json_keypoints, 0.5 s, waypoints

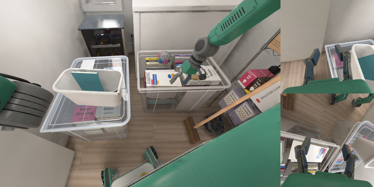R 420 -413 637, 8 28 -96, 16 94 29, 88. L 413 261 788, 52 63 -58, 86 -39 34, 46. Base. Camera 111 -33 1090, 56 -25 -79, -41 -91 0
{"right": {"points": [409.8, -446.8, 751.5, 410.9, -463.5, 621.1, 428.1, -362.1, 652.6]}, "left": {"points": [350.4, 185.7, 857.0, 440.8, 248.5, 798.9, 384.3, 274.5, 776.7]}, "base": [0.0, 0.0, 0.000]}

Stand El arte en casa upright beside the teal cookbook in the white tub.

{"right": {"points": [450.3, -580.7, 667.5, 462.8, -555.6, 541.8, 489.2, -482.6, 593.8]}, "left": {"points": [350.3, 185.7, 857.0, 440.7, 248.6, 798.9, 384.2, 274.5, 776.7]}, "base": [0.0, 0.3, 0.000]}
